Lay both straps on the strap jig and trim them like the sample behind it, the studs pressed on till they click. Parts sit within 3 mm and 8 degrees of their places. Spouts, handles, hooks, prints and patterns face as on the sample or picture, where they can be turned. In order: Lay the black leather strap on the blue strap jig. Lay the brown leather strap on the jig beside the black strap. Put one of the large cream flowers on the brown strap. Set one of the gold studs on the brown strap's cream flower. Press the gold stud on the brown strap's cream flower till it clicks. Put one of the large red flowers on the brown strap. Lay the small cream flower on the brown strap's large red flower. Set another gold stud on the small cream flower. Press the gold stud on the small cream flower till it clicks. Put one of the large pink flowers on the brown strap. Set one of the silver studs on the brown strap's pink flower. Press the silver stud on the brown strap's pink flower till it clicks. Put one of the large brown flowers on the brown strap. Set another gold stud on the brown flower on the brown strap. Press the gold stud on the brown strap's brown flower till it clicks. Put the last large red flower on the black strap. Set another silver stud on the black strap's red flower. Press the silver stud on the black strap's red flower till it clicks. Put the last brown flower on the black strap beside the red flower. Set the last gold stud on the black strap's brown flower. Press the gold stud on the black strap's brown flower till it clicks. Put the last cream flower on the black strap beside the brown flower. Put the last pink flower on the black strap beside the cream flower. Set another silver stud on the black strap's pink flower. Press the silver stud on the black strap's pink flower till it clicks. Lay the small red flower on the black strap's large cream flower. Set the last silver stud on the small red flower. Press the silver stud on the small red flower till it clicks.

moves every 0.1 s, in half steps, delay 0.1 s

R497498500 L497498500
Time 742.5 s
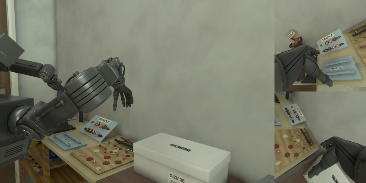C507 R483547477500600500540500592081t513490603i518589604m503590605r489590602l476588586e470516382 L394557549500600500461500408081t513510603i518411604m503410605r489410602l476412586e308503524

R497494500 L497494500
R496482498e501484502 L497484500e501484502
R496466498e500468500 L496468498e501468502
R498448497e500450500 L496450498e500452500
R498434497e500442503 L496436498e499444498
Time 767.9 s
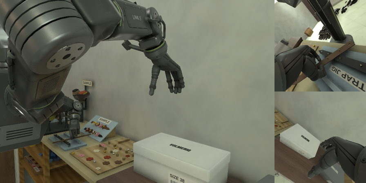C507 R520519404500600500573500568081t513490603i518589604m503590605r489590602l476588586e470489322 L405615554501600498478502598007t515475590i515449592m505463556r492465550l482466545e356535534

hold
hold
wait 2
Lt500499499i500502499
Lt500500501i500501500
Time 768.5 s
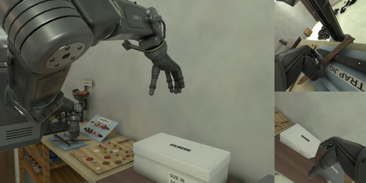C507 R520519404500600500573500568081t513490603i518589604m503590605r489590602l476588586e470489322 L405617554500600498479502598007t515475590i515449591m505463556r492465550l482466545e358536534

Lt500501500i500499500
Lt500502500i500498500
Lt500503500i500497500
Lt500504500i500497500
Lt499505500i499493500m500500502r500500502l500500501
Lt499503500m500500504l500501503
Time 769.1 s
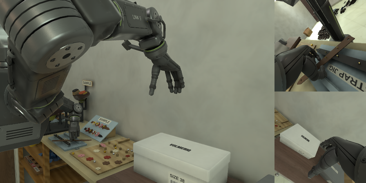C507 R520519404500600500573500568081t513490603i518589604m503590605r489590602l476588586e470489322 L405617554500600498479502598011t515478590i515446591m505463556r492465550l482466545e358536534

Li499496500m500500505
Lm500500504r500500502l500501503
L499492498
L499478498
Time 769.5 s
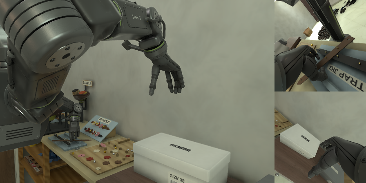C507 R520519404500600500573500568081t513490603i518589604m503590605r489590602l476588586e470489322 L405617554500600498479502598017t514481590i514440591m505463561r492466552l482467548e358536534

L496466501m500500501r499500502l500500501
L491460501503500500500
L490466500503490500500
L490478500503472500500l501500501
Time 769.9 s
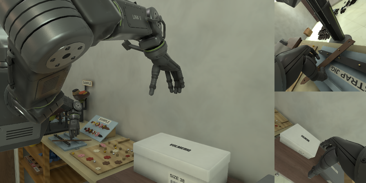C507 R520519404500600500573500568081t513490603i518589604m503590605r489590602l476588586e470489322 L404613554500600499479501598017t514481590i514440591m505463562r491466554l482467549e356534534

L494490499502444499500r500501501
L497496500502418499500
L497498500500398500500e417488479
L499498498500384500500
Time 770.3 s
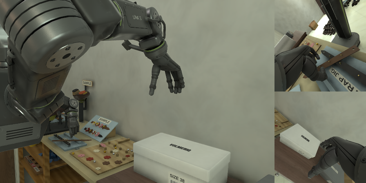C507 R520519404500600500573500568081t513490603i518589604m503590605r489590602l476588586e470489322 L404611554500600500461500592017t514481590i514440591m505463562r491466555l482467550e348532533

L499498498499376498500
L498498497500372497500
L499496498500378497500
L499496498500388497500
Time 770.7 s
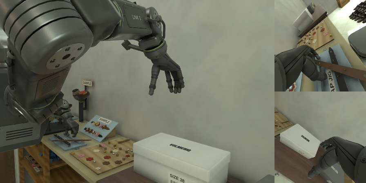C507 R520519404500600500573500568081t513490603i518589604m503590605r489590602l476588586e470489322 L403611554498600500410498543017t514481590i514440591m505463562r491467556l482467550e333530528

L500496497500398497500
L502496496500404497500
L504496495500410497500
L502496496500412497500
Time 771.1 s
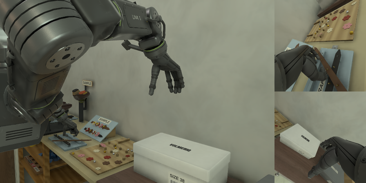C507 R520519404500600500573500568081t513490603i518589604m503590605r489590602l476588586e470489322 L403611554498600500401498484017t514481590i514440591m505463562r491467556l482467550e324529523

L503496498502406496500
L501496502503396498500
L502496503505386496500e530502520
L502494503505378496500
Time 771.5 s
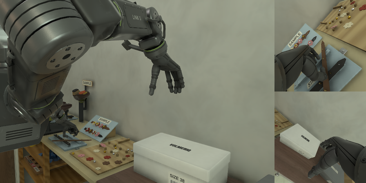C507 R520519404500600500573500568081t513490603i518589604m503590605r489590602l476588586e470489322 L403611553498600498422497438017t514481590i514440591m505463562r491467556l482467550e323529523

L502494503505376496500
L500496503504378499500
L498496501503392500500
L497498500501408502500
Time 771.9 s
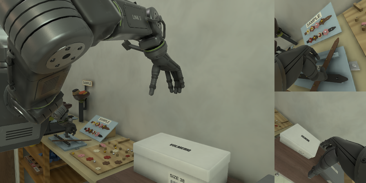C507 R520519404500600500573500568081t513490603i518589604m503590605r489590602l476588586e470489322 L404611554500600499477499403017t514481590i514440591m505463562r491467556l482467550e331530527

L499498498501436502500
L499500498501462502500
hold
hold
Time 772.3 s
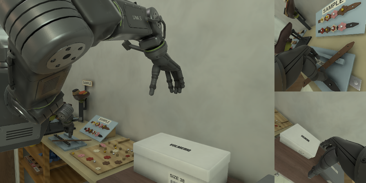C507 R520519404500600500573500568081t513490603i518589604m503590605r489590602l476588586e470489322 L404610554501600500518500402017t514481590i514440591m505463562r491467556l482467550e340532531

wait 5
L499500498
hold
hold
hold
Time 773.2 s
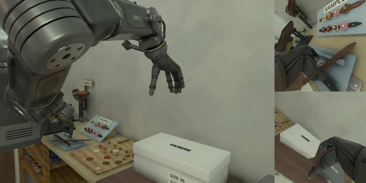C507 R520519404500600500573500568081t513490603i518589604m503590605r489590602l476588586e470489322 L404611554500600500521500402017t514481590i514440591m505463562r491467556l482467550e341532531

L500516497
L502530499
L502538499e522508506
L499534498
L499522498
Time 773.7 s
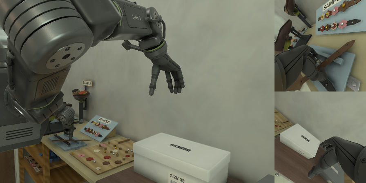C507 R520519404500600500573500568081t513490603i518589604m503590605r489590602l476588586e470489322 L404614554500600500521500402017t514481590i514440591m505463562r491467556l482467550e343533532

hold
hold
hold
hold
